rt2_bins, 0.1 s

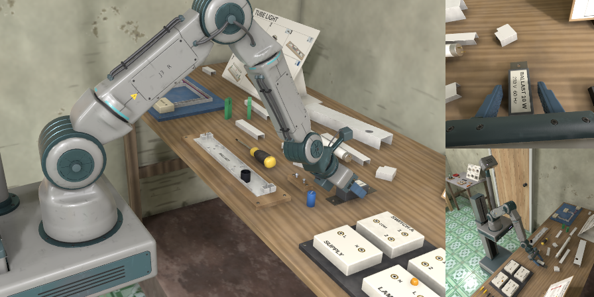R 702 -97 875, 74 1 -67, 0 -100 -1, 58. Base. Camera -136 -902 1528, 45 78 -44, 87 -50 1

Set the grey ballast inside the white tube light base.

0 128 128 128 128 128 128 214 128 128 128
